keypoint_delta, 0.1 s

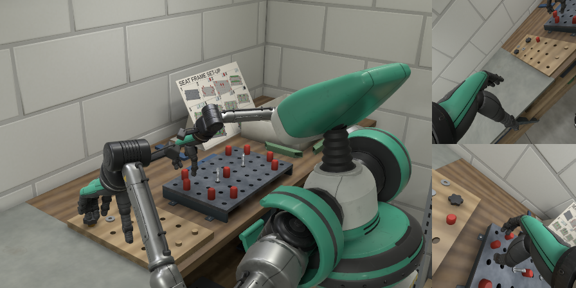R -90 676 1373, 1 100 2, -70 -1 71, 55, tips 15 12 125, 24 81 126, 6 82 125, -10 41 65, -22 40 58. L -199 534 832, 0 100 0, 62 0 -78, 96, tips 15 12 123, 21 -106 124, 4 -106 125, -13 -107 122, -28 -104 102. Base. Camera 804, 0 40 92, 100 -1 0

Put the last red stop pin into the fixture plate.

R457499466498501497504501502t500500500i500501500m500500500r500499501l501500501 L500500500499500500499500500 B500500500
